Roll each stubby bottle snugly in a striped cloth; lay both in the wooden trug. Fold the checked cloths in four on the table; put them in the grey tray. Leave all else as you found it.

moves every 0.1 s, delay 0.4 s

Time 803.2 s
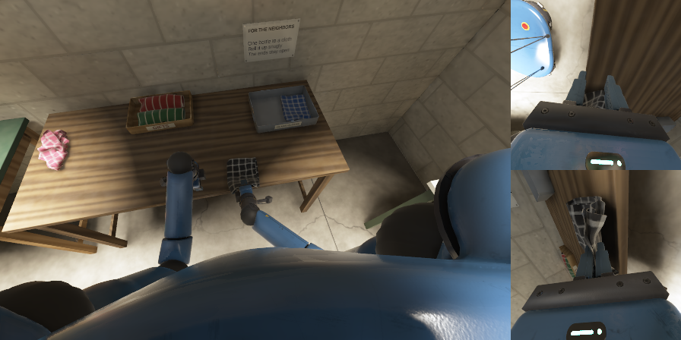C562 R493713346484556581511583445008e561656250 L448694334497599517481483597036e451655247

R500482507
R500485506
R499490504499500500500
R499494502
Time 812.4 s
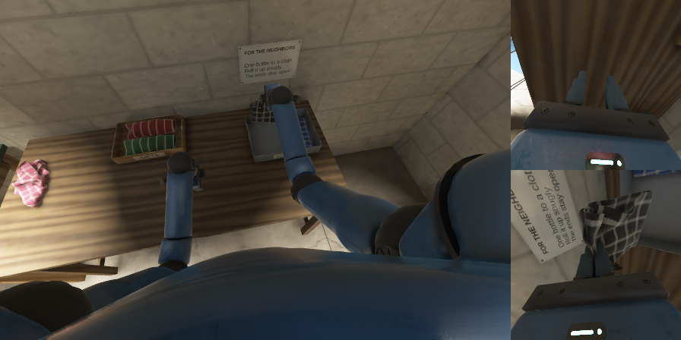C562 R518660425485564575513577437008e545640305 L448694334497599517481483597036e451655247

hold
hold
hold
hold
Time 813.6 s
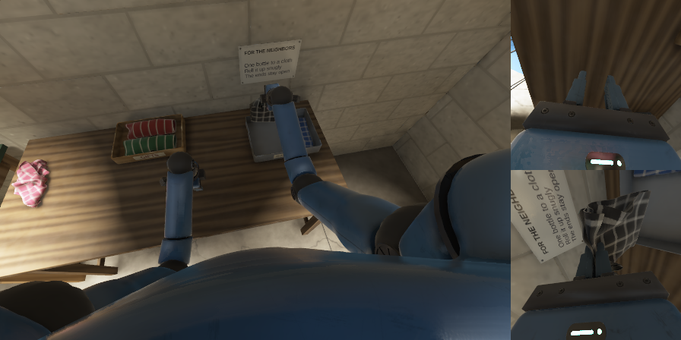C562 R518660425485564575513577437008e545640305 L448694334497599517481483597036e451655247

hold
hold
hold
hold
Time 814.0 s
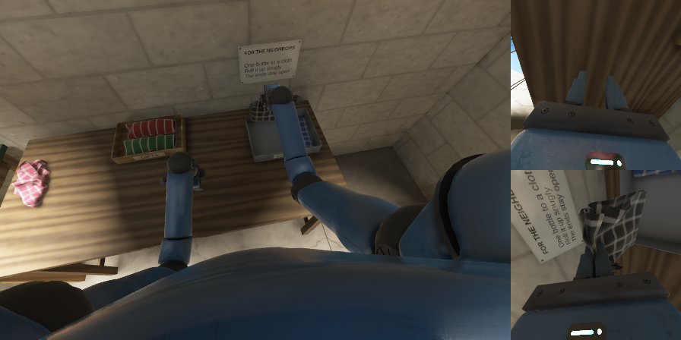C562 R518660425485564575513577437008e545640305 L448694334497599517481483597036e451655247

hold
hold
hold
hold
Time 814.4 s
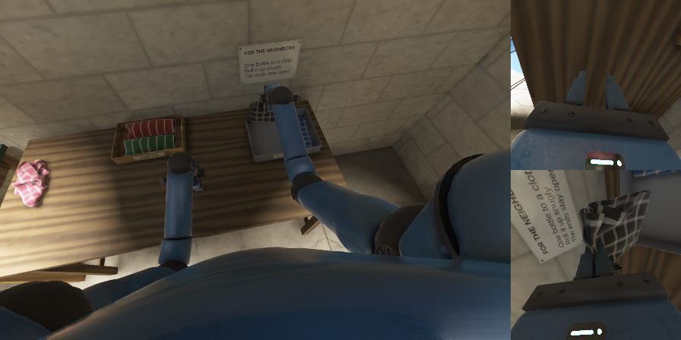C562 R518660425485564575513577437008e545640305 L448694334497599517481483597036e451655247

hold
hold
hold
hold
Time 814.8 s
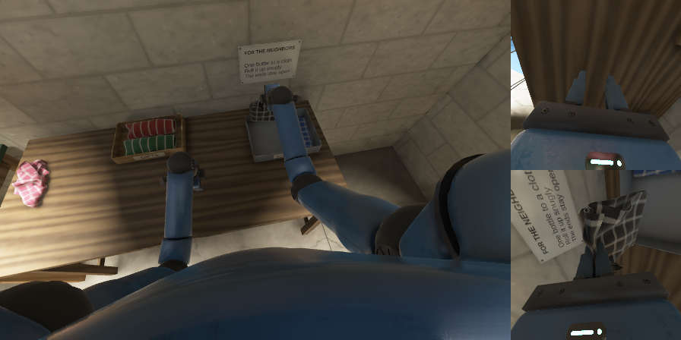C562 R518660425485564575513577437008e545640305 L448694334497599517481483597036e451655247

hold
hold
hold
hold
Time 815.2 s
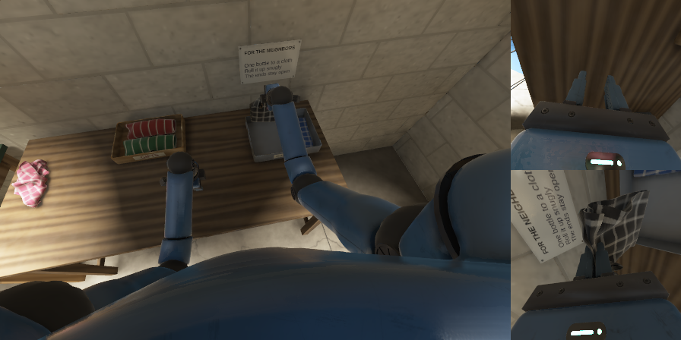C562 R518660425485564575513577437008e545640305 L448694334497599517481483597036e451655247

hold
R500500502
R499502505
R498504511
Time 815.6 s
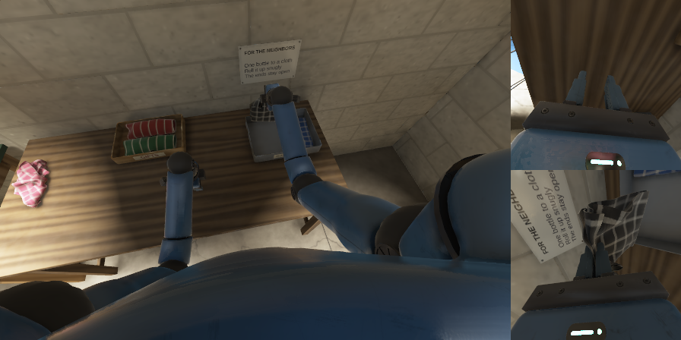C562 R518660425485564575513577437008e545640305 L448694334497599517481483597036e451655247

R498505515
R498507518
R498509520
R498512517
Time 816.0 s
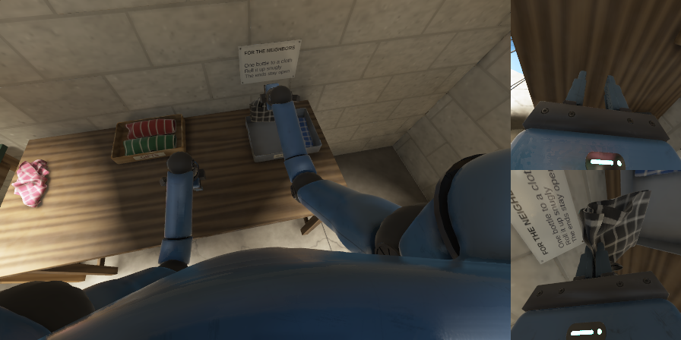C562 R518661427485564575513577437008e545639306 L448694334497599517481483597036e451655247

R498514513
R498517509
R499518506
R500520503
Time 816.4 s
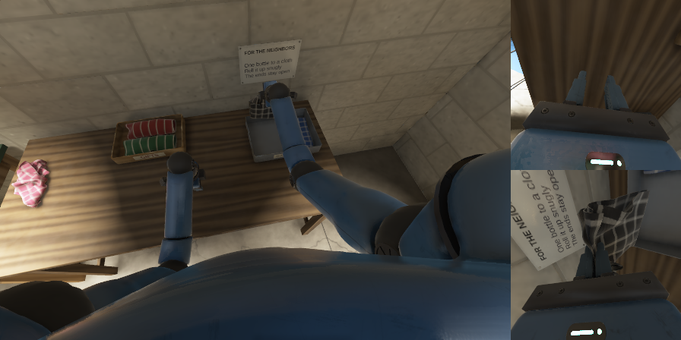C562 R517665435485564575513577437008e544634312 L448694334497599517481483597036e451655247

R500520501
R500520498499500500500
R501519494
R502519490499500499500
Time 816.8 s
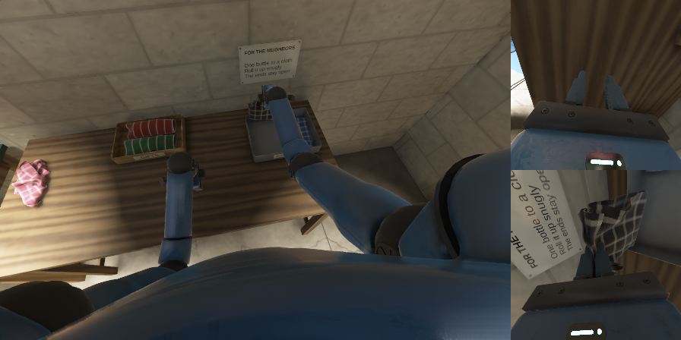C562 R516673439485564575513577437008e543630317 L448694334497599517481483597036e451655247

R502519488498500499500
R502517486497500500500
R503516485497500500500
R503517485498500499500
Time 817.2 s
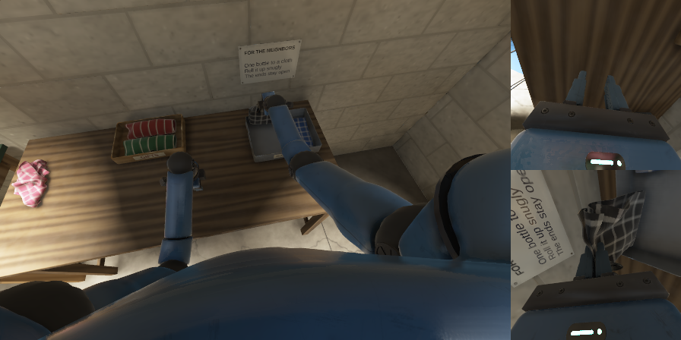C562 R517682437485565574513576436008e543629317 L448694334497599516481483597036e451655247

R503517485498500499500
R503516484497500500500
R503515484497500500500
R503516484498500499500
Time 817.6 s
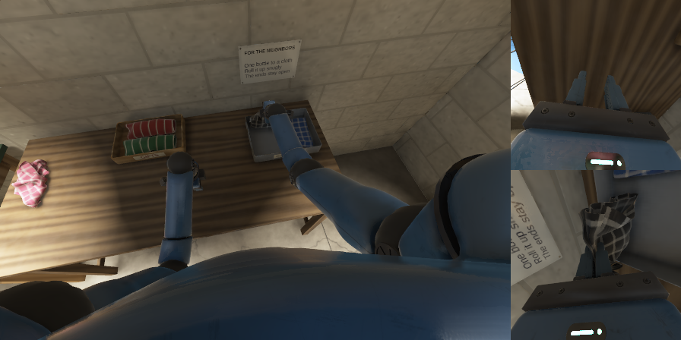C562 R518690431485568572513573433008e543633313 L448694334497599517481483597036e451655247

R503516484498500499500
R503515484497500500500
R503515483497500500500
R504515484
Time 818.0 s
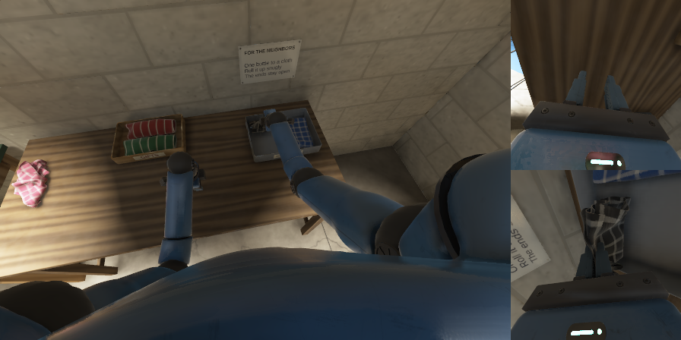C562 R519698424486571569514571431008e545637308 L448694334497599517481483597036e451655247

R503514484498500499500
R503513485497500499500
R503512485497500500500
R503511486497500500500
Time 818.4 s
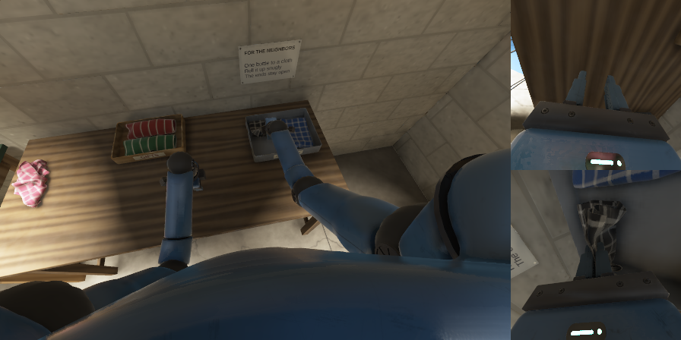C562 R520705417486574566514568428008e546641303 L448694334497599517481483597036e451655247

R502512487497500499500
R502511488498500499500
R502512489498500500500
R502511491498500500500
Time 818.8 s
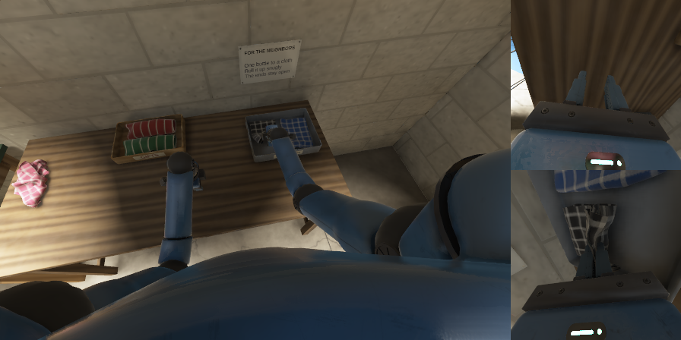C562 R522711410487576564515565425008e547644298 L448694334497599517481483597036e451655247

R502510492
R501510493498500499500
R501509494
R501505496499500500500
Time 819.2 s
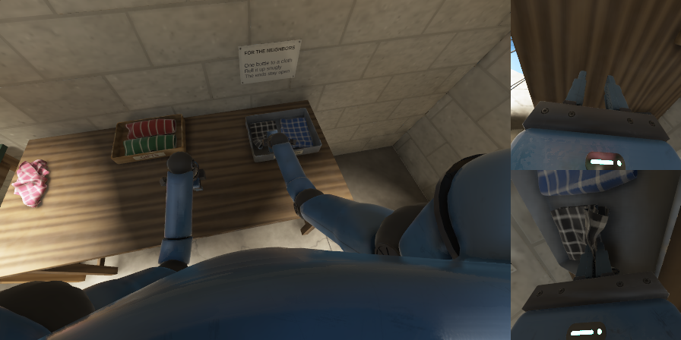C562 R523716405487578561515562423008e547646295 L448694334497599517481483597036e451655247

R501503497
hold
R500501499
hold
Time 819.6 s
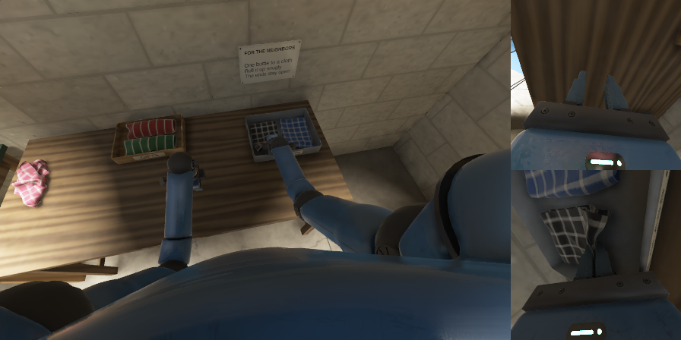C562 R523720403488580559516560422008e547646294 L448694334497599517481483597036e451655247

hold
R500499500
hold
hold
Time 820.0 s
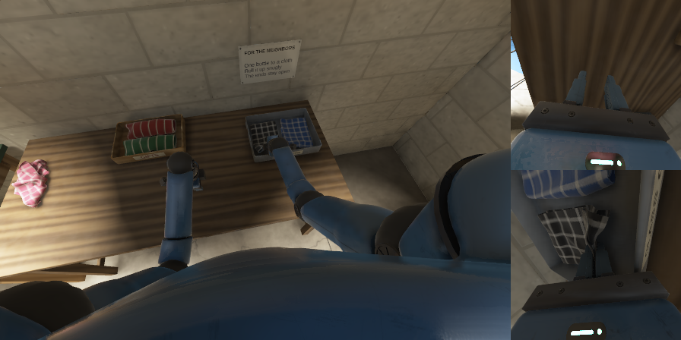C562 R524721402488580559516560422008e548647294 L448694334497599517481483597036e451655247

R500499501
R500498502500500500504
R499498502
R499498502500500500513
R499497503
R500497503500500500519
R500497502
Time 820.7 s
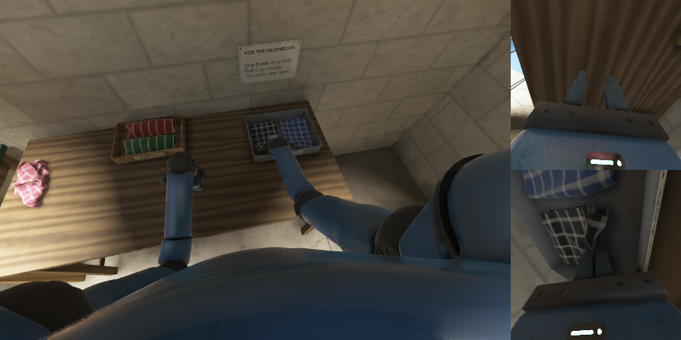C562 R523720403488580559516560422008e548646295 L448694334497599517481483597036e451655247

R500496500500500500503
R500494498
R501492495
R501490494
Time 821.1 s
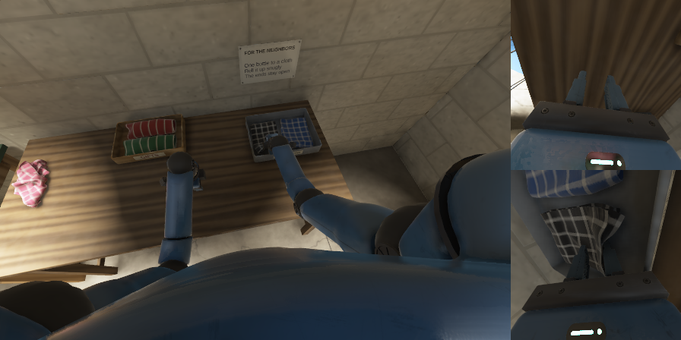C562 R523719404488580559516560422029e547646296 L448694334497599517481483597036e451655247

R501490492
R502488492
R502487491
R502484491
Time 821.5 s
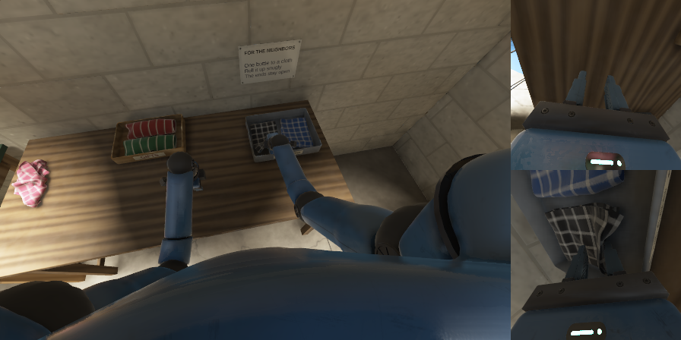C562 R523716402488580559516560422032e548647294 L448694334497599516481483597036e451655247

R502483490
R502481490
R502480489
R502478488
